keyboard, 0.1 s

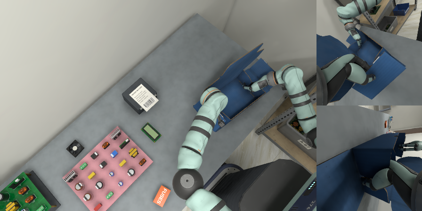R 418 1074 486, -36 80 48, -80 0 -60, 0, tips 14 33 104, 18 42 105, 4 42 105. L 222 968 321, -25 96 -11, -76 -26 -60, 0, tips 12 -33 104, 18 -43 105, 3 -44 105. Base. Camera 1096, 0 94 33, 100 0 0

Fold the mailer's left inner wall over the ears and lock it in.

L> d12 r1 w9 k1 j2
